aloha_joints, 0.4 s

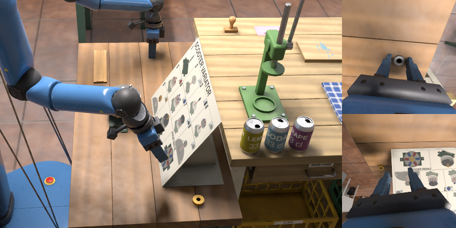R joints 29 3 103 17 -86 -38, 499 -379 143, 43 9 -90, -18 98 1, 48. L joints 11 21 59 0 -80 -17, 542 303 13, 0 0 -100, 11 99 0, 42. Torso joints 830. Base. Camera 357 -1367 1169, 12 74 -66, 99 -12 6
[0.186, 0.362, 1.035, -0.001, -1.396, -0.297, 0.44, 0.514, 0.053, 1.795, 0.289, -1.500, -0.662, 0.51, 0.830, 0.000, 0.000, 0.000]

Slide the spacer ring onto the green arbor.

[0.187, 0.362, 1.035, -0.001, -1.396, -0.297, 0.44, 0.627, 0.259, 1.339, 0.425, -1.199, -0.864, 0.51, 0.830, 0.000, 0.000, 0.000]
